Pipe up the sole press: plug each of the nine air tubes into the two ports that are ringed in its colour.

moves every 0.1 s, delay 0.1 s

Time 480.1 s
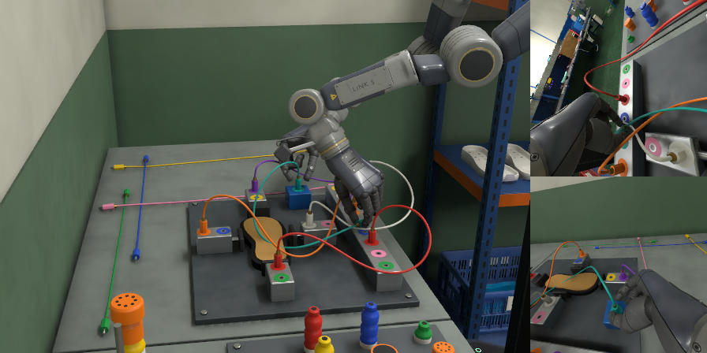C522 R517629561501573432400504502011t515529624i515566625m507544574r491540566l479539559e602583647 L545632514517596520433497574002t515465624i516440625m507456572r491460564l479460558e591556523

L503499501493500508500
L505499502491500510500
L505499502489500511500
L504499502488500513500
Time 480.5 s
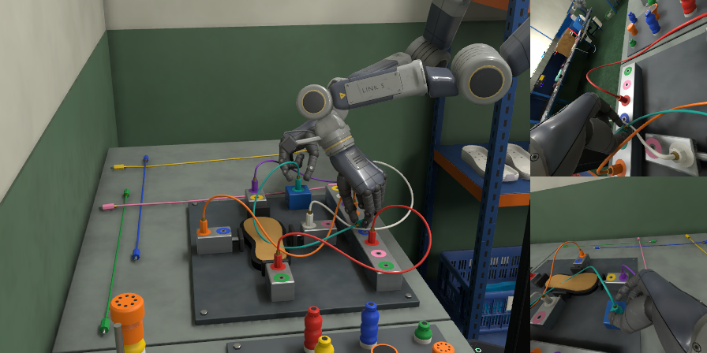C522 R517629561501573432400504502011t515529624i515566625m507544574r491540566l479539559e602583647 L545632514508599511433497574002t515465624i516440625m507456572r491460564l479460558e599566526

L504500502487500514500
L504500502487500513500
L504500502487500513500
L504500502487500514500
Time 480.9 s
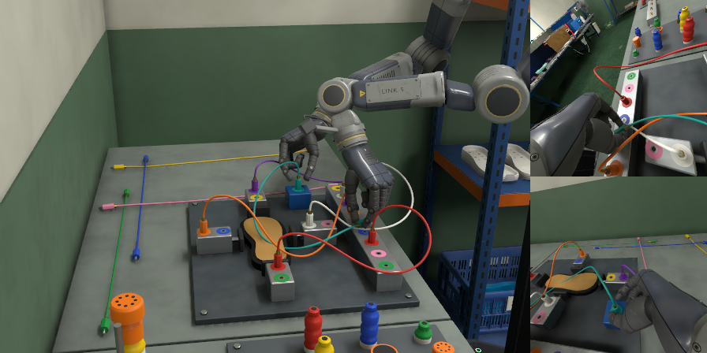C522 R517629561501573432400504502011t515529624i515566625m507544574r491540566l479539559e602583647 L545632515489599492433499575002t515465624i516440625m507456572r491460564l479460558e609575528

L504501502488500514500
L503501501489500512500
L502500501493500507500
hold
